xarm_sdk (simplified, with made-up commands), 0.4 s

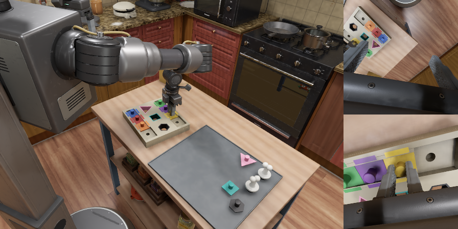R 544 -260 53, 0 0 -100, -58 -81 0, 19. L 315 15 490, 0 0 -100, 0 100 0, 110. Base. Camera -353 -615 832, 72 28 -64, 38 -92 2
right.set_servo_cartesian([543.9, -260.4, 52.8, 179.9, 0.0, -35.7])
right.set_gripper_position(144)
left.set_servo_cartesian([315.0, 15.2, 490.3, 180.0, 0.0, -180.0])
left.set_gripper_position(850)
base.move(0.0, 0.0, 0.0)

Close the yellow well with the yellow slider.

right.set_servo_cartesian([544.1, -260.5, 52.6, 179.9, 0.0, -35.8])
right.set_gripper_position(245)
left.set_servo_cartesian([314.8, 15.2, 490.4, 180.0, 0.0, -180.0])
